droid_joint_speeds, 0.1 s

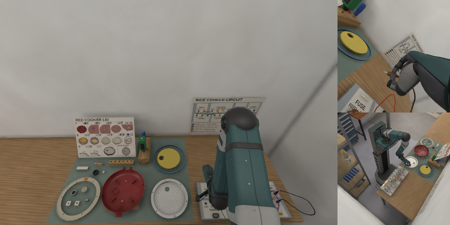R joints -1 59 142 -79 -12, 462 18 187, 39 -12 -92, 91 19 36, 1, tips 17 35 107, 19 55 109, 6 46 62. Torso joints 856. Base. Camera 23 182 1015, 74 8 -66, 10 -99 0

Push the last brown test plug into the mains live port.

[-0.02, 0.22, 0.08, -0.36, -0.78, 1.00, 0.000, 0.000, 0.000, 0.000, 0.000, 0.000, 0.000, 0.000, 0.000, 0.000, 0.000, 0.000, 0.00]
